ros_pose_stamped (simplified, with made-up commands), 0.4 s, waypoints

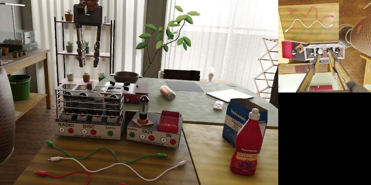R 431 208 288, -1 0 -100, -95 -31 1, 32. Base. Camera 863 -489 445, -31 90 -31, 94 35 6
pose: {position: {x: 0.4311, y: 0.2083, z: 0.2877}, orientation: {x: 0.811, y: -0.586, z: -0.001, w: 0.004}}
gripper: {position: 0.0316}
base: {forward: 0.0000, left: 0.0000, turn_left: 0.000}

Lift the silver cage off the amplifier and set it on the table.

pose: {position: {x: 0.4255, y: 0.2240, z: 0.2395}, orientation: {x: 0.811, y: -0.585, z: -0.002, w: 0.001}}
base: {forward: 0.0000, left: -0.0001, turn_left: 0.000}
